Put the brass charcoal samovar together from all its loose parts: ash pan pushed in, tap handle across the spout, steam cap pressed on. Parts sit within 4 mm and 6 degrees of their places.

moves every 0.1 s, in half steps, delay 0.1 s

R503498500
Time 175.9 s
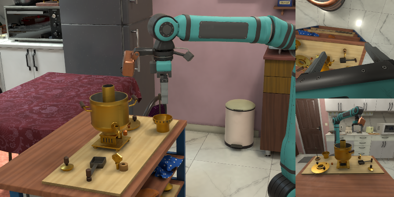C519 R512614583500600500500500400110

R502496509
R502494522
R501492546
R500490572500500500460
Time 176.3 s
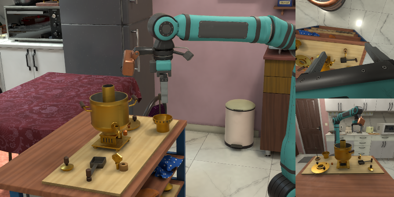C519 R512613586500600500500500400110

R499496599500500500460
R499504615500500500460
R498514623500500500466
R498520623
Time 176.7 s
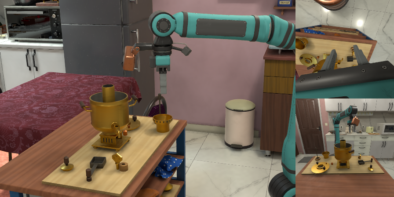C519 R512613604500600499500499400039

R498524623
R498528623
R498528623
R498530623
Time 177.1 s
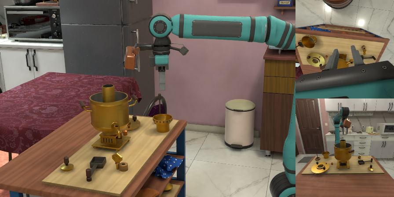C519 R511618626500600499500499400036

R498530623
R498532623
R498532623
R498532623
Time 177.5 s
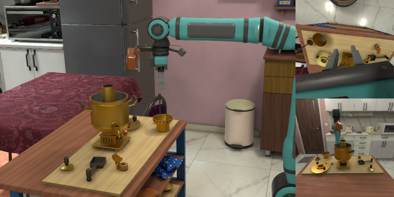C519 R511623646500600499500499400036

R497532622
R497532622
R497532622
R498532623
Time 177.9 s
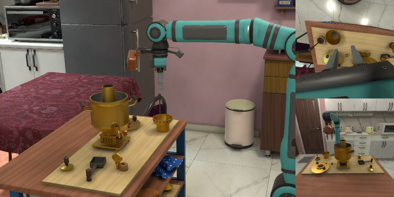C519 R510630669500600499500499400036

R497532622
R498532621
R498534613
R498536605
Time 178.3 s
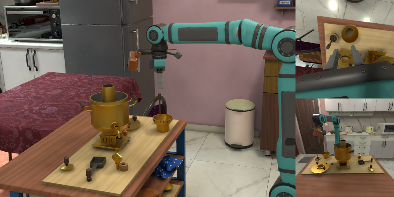C519 R510637694500600499500499400036

R498534579
R499532550
R502520522
hold
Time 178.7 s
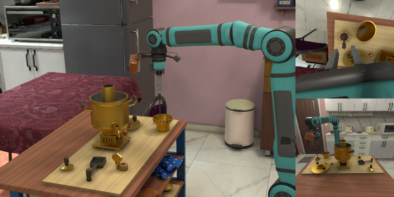C519 R510643708500600499500499400036

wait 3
R502498499
R502496496
hold
hold
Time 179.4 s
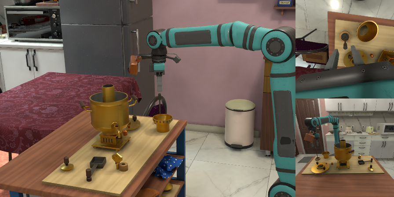C519 R510644709500600500500500400036

hold
R502498499
R500510497501500502500
R500524497
R500534497
R500534497
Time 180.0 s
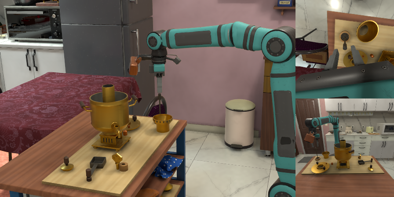C519 R509646708500600500500500400036

R500524497
hold
R503500497
hold
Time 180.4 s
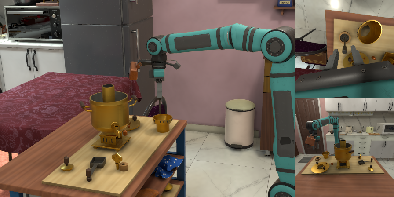C519 R509651708500600500500500400036

R503498497500500500464
hold
hold
hold
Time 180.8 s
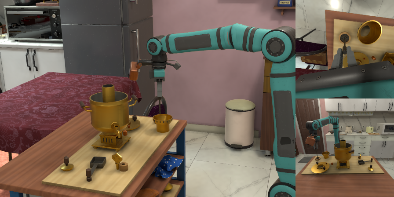C519 R509651708500600500500500400012

R502490499
R502476499
R500452497
R498424494501502502500
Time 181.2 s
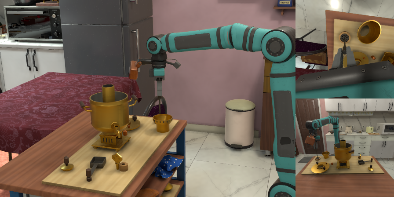C519 R509650708500600500500500400012

R489406480501506502500
R475398464500512503500
R460398445498518501500
R450402433498524501500
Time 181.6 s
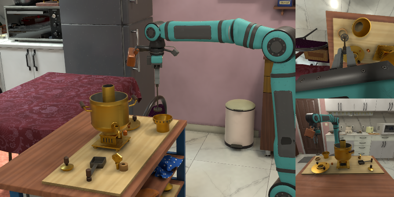C519 R506633704499600500495500400012

R443404425500526503500
R442406421500528503500
R442406421498526504500
R441408422498526504500
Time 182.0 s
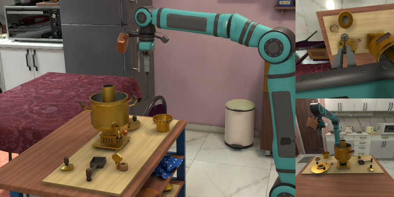C519 R496617692498600500481500402012

R441412422498526504500
R439414420500528503500
R438414416500528503500
R436418416500528503500
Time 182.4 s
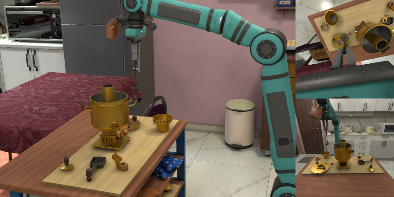C519 R483599676496600501462499408012

R433424413500528503500
R432432411498528504500
R431446407498526504500
R432466408500524503500
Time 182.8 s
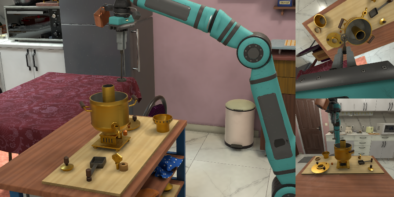C519 R472587663494600501448498415012

R445488424498520501500
R464508450498512501500
R485514476498506501500
hold
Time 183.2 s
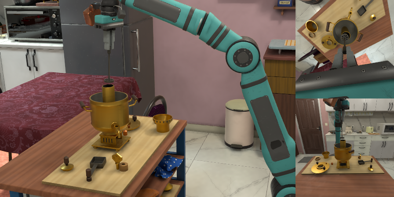C519 R460584648493600502437497423012

hold
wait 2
R502498499
R502500499
R500506497
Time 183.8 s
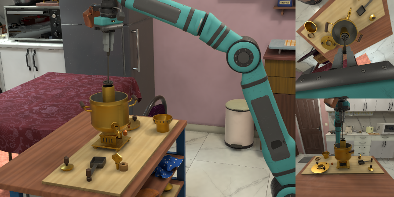C519 R460585648493600502436497423012

R500512497
R500520497
R500532500
R500546500500500497500
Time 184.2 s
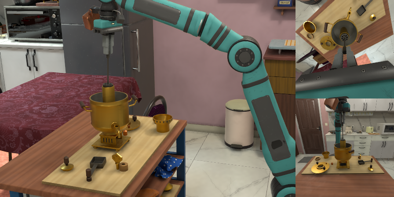C519 R460588648493600502436497423012

R497562500499500496500
R497576500498500494500
R496586501498500494500
R496590501499500493500
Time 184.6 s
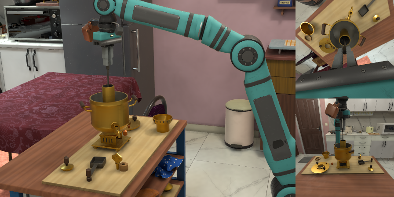C519 R459601648496600501436498423012

R496590501
R497586500
R502576499
R503562497
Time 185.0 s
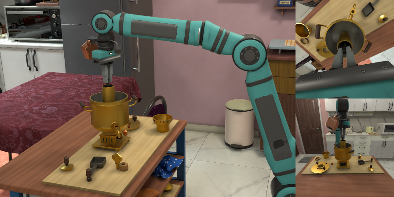C519 R458618648499600500436500423012

R503544497
R502526499
R503512500
hold
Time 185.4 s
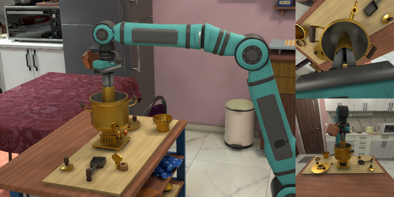C519 R458626648499600500436500423012

R502502499
R502502499
hold
hold
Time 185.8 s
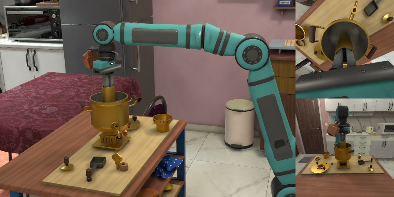C519 R458626648499600500436500423012

R502498499
hold
hold
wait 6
R502498499500500500510
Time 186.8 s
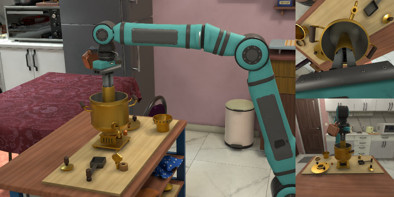C519 R458626648499600500436500423012

R502498499500500500505
hold
hold
hold
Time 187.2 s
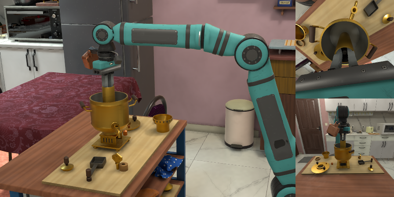C519 R458626648499600500436500423017

hold
R503490500
R503482500
R503460500
R503434497
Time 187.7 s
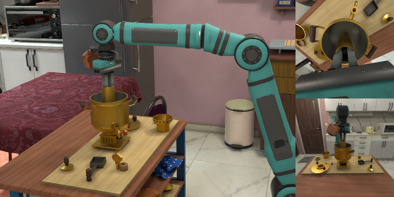C519 R458625648499600500436500423017

R500416484500508500500
R497418461500522500500
R491454435500540500528
R488504414500556500500
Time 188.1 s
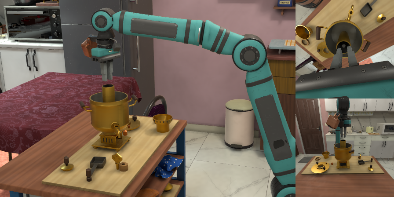C519 R457612646499600500432500427017

R487548402499566498500
R487568399499570498500
R485574401500570500500
R488574404500572500500
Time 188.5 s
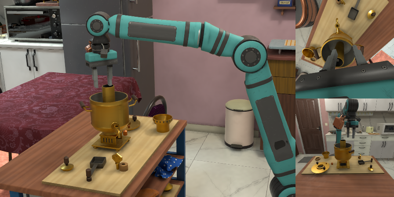C519 R455618629500600501409500458045

R488576404500572500500
R489576405498570501500
R488578406498570501500
R488576406497570500500
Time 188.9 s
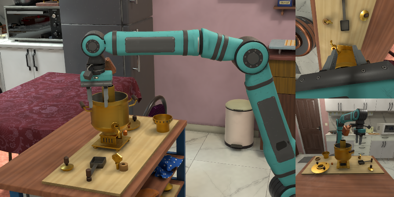C519 R452632611500600501400500503045

R486578408499570498500
R488578406499570498500
R489578408500570500500
R489578408498570501500
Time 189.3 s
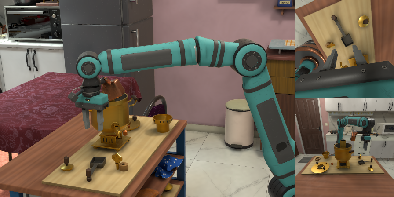C519 R449647594501600501412500547045

R488576414498566501500
R490574422497558500500
R491562442499544498500
R495546465499528498500
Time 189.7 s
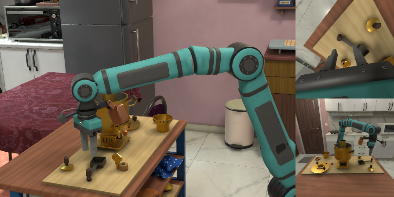C519 R446662577500600500439500579045

R500526484500514500500
R502512496
hold
hold
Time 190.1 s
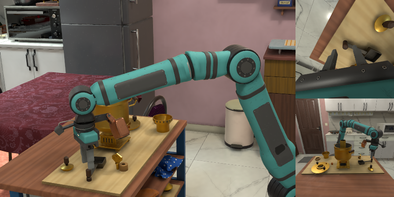C519 R445669572501600500450500587045

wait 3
R503496503
R502496506
hold
hold
